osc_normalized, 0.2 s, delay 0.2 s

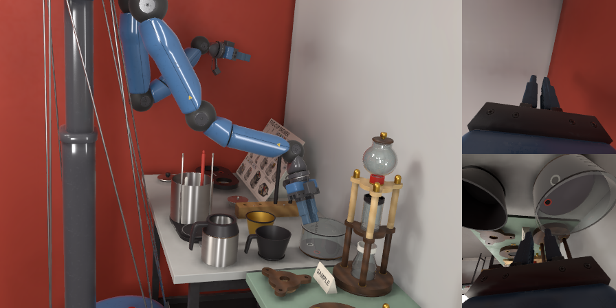R 583 -397 127, 17 -47 -87, 94 34 0, 24. L 560 340 548, 95 25 -21, -25 97 0, 13. Base. Camera -119 -1848 781, 27 92 -28, 96 -26 7

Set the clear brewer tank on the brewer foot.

[-0.005, -0.002, -0.037, 0.000, 0.000, 0.000, 0.48, 0.000, 0.000, 0.000, 0.000, 0.000, 0.000, 0.73, 0.000, 0.000, 0.000]
